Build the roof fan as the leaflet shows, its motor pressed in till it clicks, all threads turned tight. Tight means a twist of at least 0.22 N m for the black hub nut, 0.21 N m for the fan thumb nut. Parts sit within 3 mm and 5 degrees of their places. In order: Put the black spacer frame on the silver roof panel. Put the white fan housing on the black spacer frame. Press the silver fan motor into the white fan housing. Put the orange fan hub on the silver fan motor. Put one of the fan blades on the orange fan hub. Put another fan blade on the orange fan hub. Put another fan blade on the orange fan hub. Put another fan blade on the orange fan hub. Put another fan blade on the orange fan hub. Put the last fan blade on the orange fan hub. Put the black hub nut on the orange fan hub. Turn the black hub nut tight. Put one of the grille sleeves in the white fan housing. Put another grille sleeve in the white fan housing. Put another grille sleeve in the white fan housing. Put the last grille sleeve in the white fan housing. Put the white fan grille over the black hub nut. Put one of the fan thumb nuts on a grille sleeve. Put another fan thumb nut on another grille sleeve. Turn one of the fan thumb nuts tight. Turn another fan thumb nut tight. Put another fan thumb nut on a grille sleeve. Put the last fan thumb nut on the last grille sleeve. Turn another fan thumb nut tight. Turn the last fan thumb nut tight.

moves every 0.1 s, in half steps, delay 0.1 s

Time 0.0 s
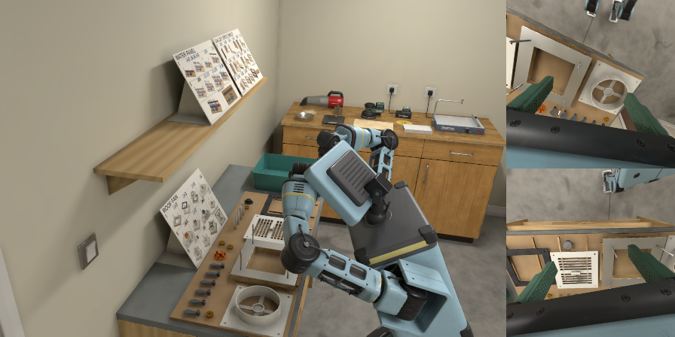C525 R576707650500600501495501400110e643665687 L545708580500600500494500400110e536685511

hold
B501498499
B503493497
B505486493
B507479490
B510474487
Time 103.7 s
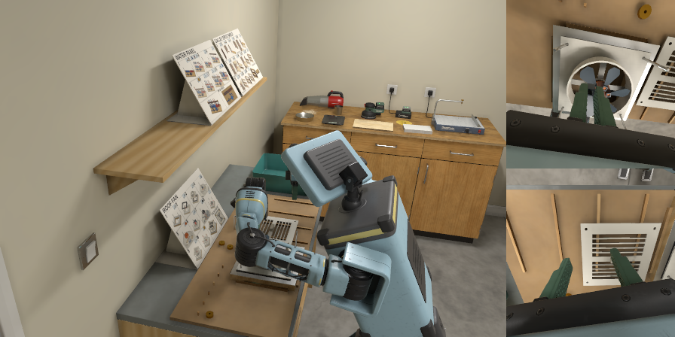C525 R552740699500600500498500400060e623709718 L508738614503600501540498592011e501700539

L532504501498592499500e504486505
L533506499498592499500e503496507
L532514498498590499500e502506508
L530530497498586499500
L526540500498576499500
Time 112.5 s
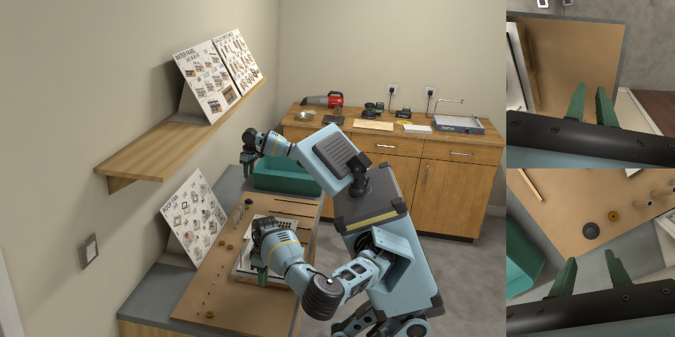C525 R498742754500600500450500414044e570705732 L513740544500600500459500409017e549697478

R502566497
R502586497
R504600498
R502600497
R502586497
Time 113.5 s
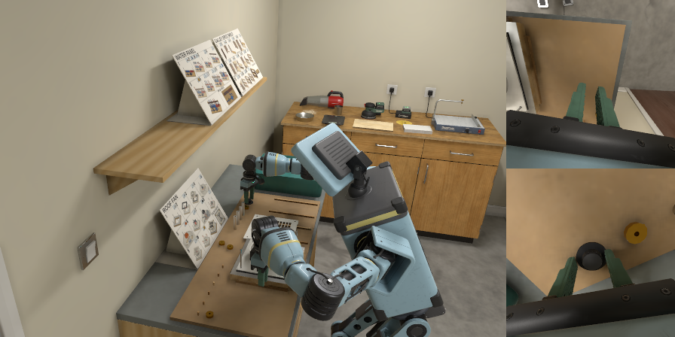C525 R499778753500600500450500414044e574720735 L513740544500600500459500409017e549697478

hold
R500498500500500500460
R500498500500500500460
R500500500500500500461
hold
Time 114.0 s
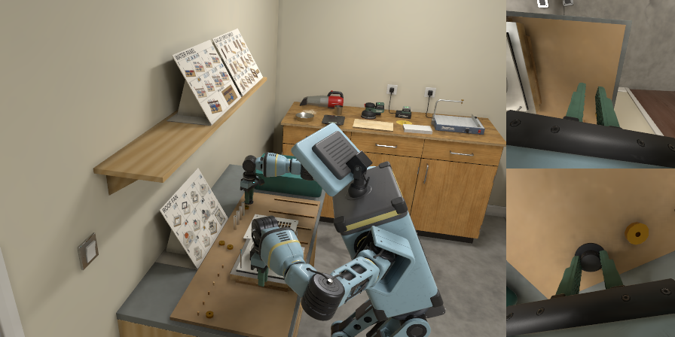C525 R499778753500600500450500414029e574721735 L513740544500600500459500409017e549697478

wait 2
R501480498
R501458494500494500500
R505442473500472500500
R508440449500446500500
R511444429500426500500
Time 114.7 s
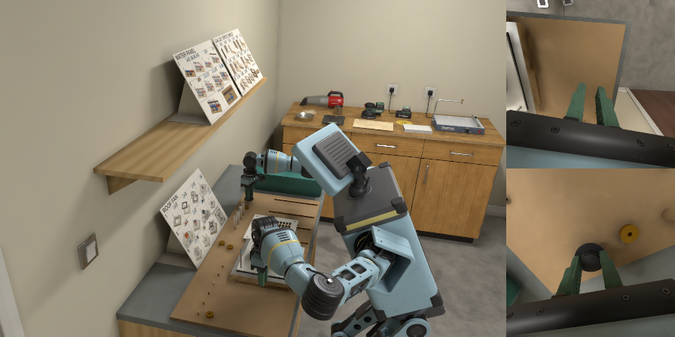C525 R500771750500600500457500410028e576718736 L513740544500600500459500409017e549697478

R511450420501416498500e514480508
R513456414501410498500e509482505
R514464412500410500500e505488503
R513470410498412499500e498492499
R514476408498412499500e495496497
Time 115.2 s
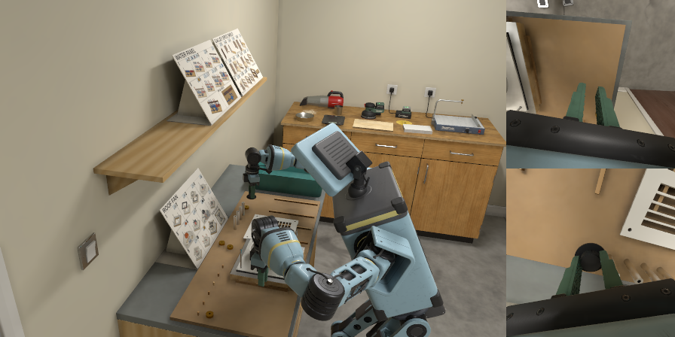C525 R503758729500600501532501405028e579714738 L513740544500600500459500409017e549697478

R515478406500412500500e491496495
R515480406500412500500e486492492
R515480406500412500500
R514482408500412500500
R512480407500412500500
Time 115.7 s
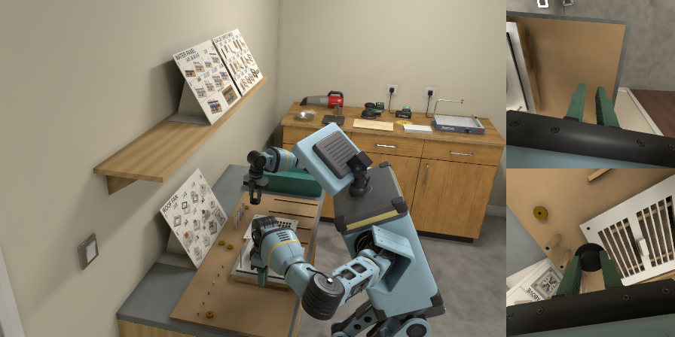C525 R508752705500600501592501460028e576712736 L513740544500600500459500409017e549696478

R515480406500412500500
R515480406500412500500e465490476
R515480406500412500500e461486472
R515480406500412500500e456486464
R515478406498412499500e459478463
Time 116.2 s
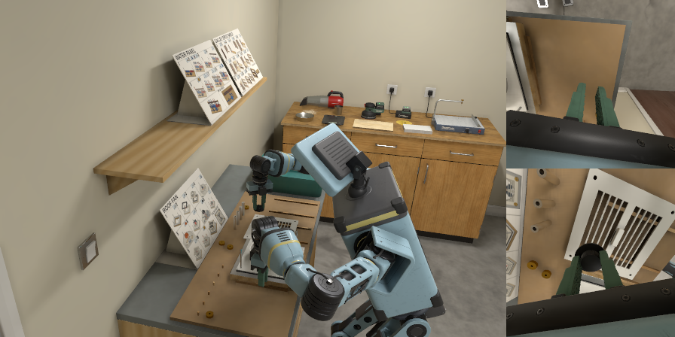C525 R512747680500600501591500541028e567710730 L513741544500600500459500409017e549697478

R514482408500412500500e458470458
R515484406500412500500e457480455
R515488406499412502500e456488450
R515496406500412500500e457494448
R516498404500412500500e460476443
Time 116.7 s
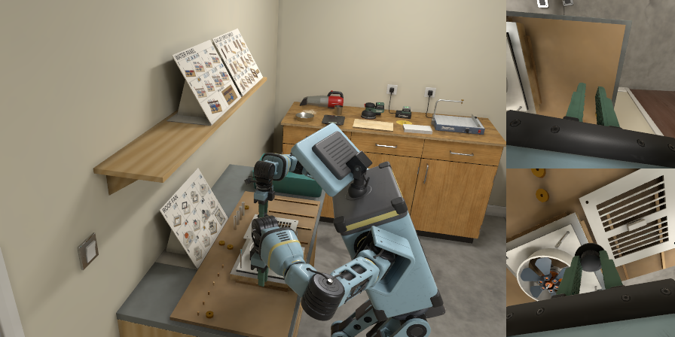C525 R516742655500600501532500595028e555705718 L513740544500600500459500409017e549697478

R516498404500412500500e462474439
R515498406497412501500e463490438
R514504408498414499500e461504429
R513514414499422502500e466510432
R512530427499432502500e473518444
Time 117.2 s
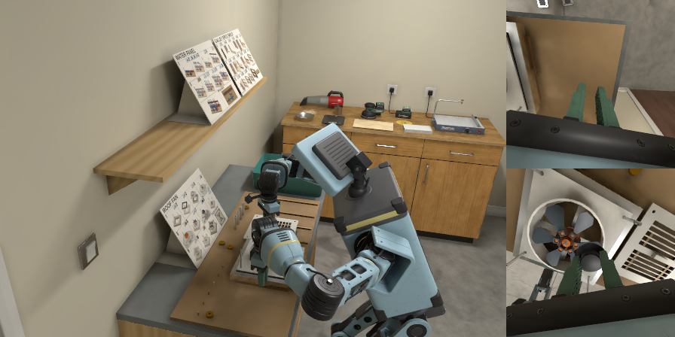C525 R520742629500600500452500588028e544702701 L513740544500600500459500409017e549697478

R508540456500456500500e485520467
R504540482500480500500
R500524496
hold
hold
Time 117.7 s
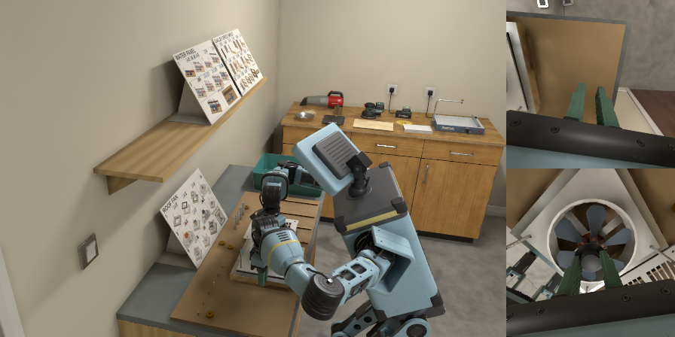C525 R522750619500600501424500566028e540706692 L513740545500600500459500409017e549697478

hold
R500502500
R497506501
R497510501
R497510501
R499510502
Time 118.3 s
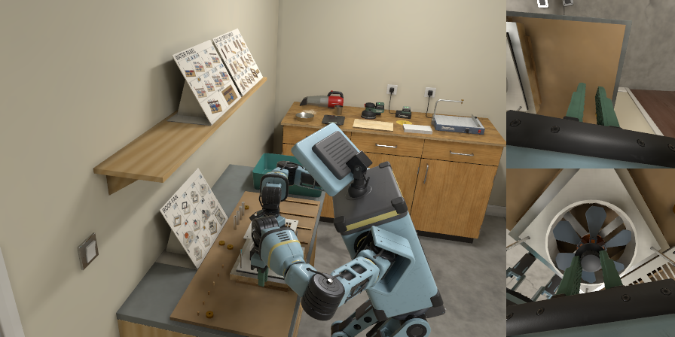C525 R522752619500600500425500566028e540707692 L513740544500600500459500409017e549697478

R499512502
R499512502
R500512500
R500510500
R500510500
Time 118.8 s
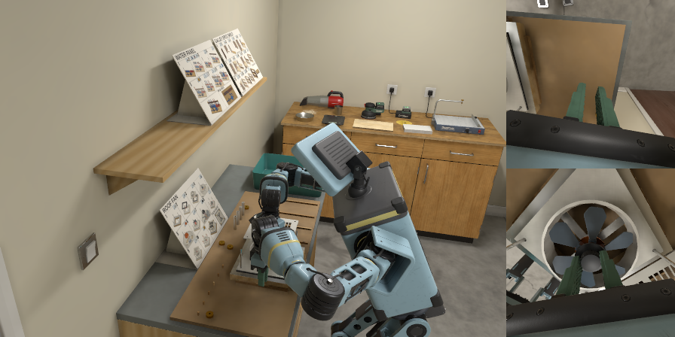C525 R521755619500600500425500566028e540709693 L513740544500600500459500409017e549697478

R500508500
hold
R500500500
hold
hold
hold
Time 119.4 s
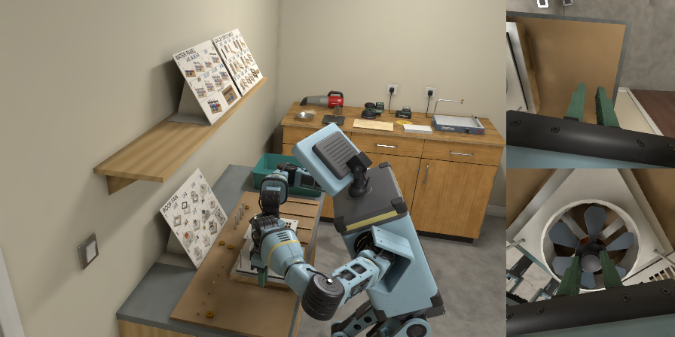C525 R521755619500600500425500566028e540709693 L513740544500600500459500409017e549697478

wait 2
R500500500498524499500
R500500500498550499500
R500500500498576499500
R500500500499594497500
R501500498499602497500e500494500
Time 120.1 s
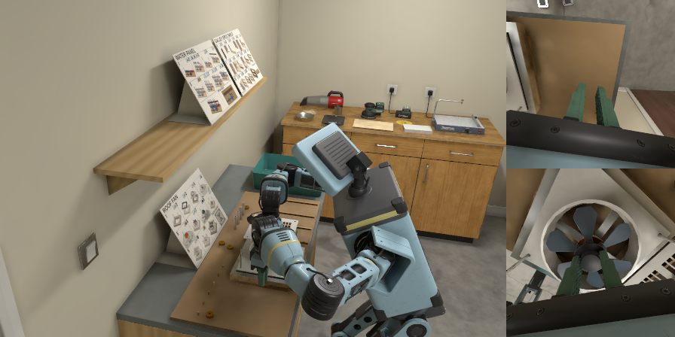C525 R521755619500600500451500587028e540709693 L513740544500600500459500409017e549697478

R501500498498604499500
R500500500498604499500
R500500500498604499500e502492501
R501500498498606499500
R501500498498606499500
